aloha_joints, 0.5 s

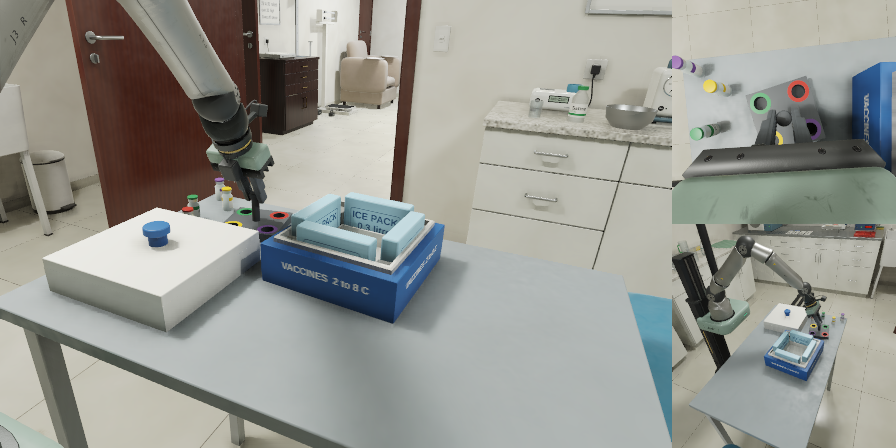R joints -9 38 3 94 -17 23 26, 682 108 877, 44 0 -90, 0 -100 0, 21. Torso joints 467. Camera -23 -378 1190, 84 37 -40, 41 -91 3
[-0.161, 0.666, 0.050, 1.648, -0.302, 0.398, 0.451, 0.19, 0.467]

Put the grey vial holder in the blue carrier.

[-0.061, 0.518, 0.140, 1.601, -0.275, 0.597, 0.391, 0.00, 0.467]
